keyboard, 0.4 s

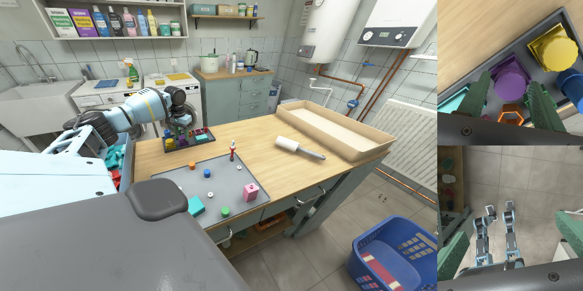R 327 128 -44, 0 100 0, 68 0 -73, 110. L -183 419 607, -1 100 0, -90 -1 43, 48. Base. Head 47 38. Camera 471, 0 62 79, 100 0 0

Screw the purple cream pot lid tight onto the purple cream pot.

L> a1 r2 w1 q27
